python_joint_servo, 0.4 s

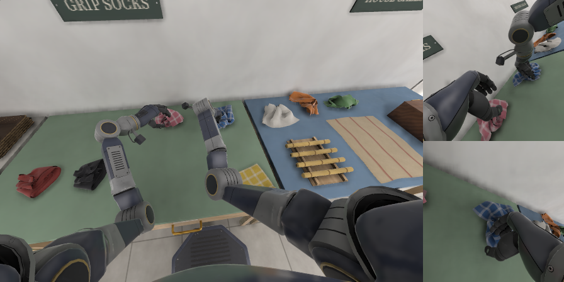R joints -35 55 36 50 -53 -65 39, 678 -70 840, 4 -2 -100, 89 -45 5, 36, tips 14 21 125, 21 72 126, 4 73 125, -12 73 122, -28 75 109. L joints 5 29 11 88 52 -72 -53, 609 149 950, 43 -37 -82, -62 54 -57, 37, tips 15 -21 124, 21 -73 125, 4 -73 125, -12 -73 121, -28 -76 110. Torso joints 554. Base. Camera 109 -8 1408, 61 -7 -79, -12 -99 0
right.servo_j([-0.619, 0.951, 0.627, 0.867, -0.921, -1.134, 0.688])
right.gripper.move(0.036)
right.move_thumb(0.014, 0.021, 0.125)
right.move_index(0.021, 0.072, 0.126)
right.move_middle(0.004, 0.073, 0.125)
right.move_ring(-0.012, 0.073, 0.122)
right.move_little(-0.028, 0.075, 0.109)
left.servo_j([0.092, 0.512, 0.192, 1.536, 0.912, -1.260, -0.928])
left.gripper.move(0.037)
left.move_thumb(0.015, -0.021, 0.124)
left.move_index(0.021, -0.073, 0.125)
left.move_middle(0.004, -0.073, 0.125)
left.move_ring(-0.012, -0.073, 0.121)
left.move_little(-0.028, -0.076, 0.110)
torso.move(0.554)
base.move(0.000, 0.000, 0.000)

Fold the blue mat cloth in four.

right.servo_j([-0.608, 0.872, 0.655, 1.023, -0.672, -1.072, 0.277])
right.move_thumb(0.015, 0.021, 0.125)
right.move_middle(0.004, 0.072, 0.126)
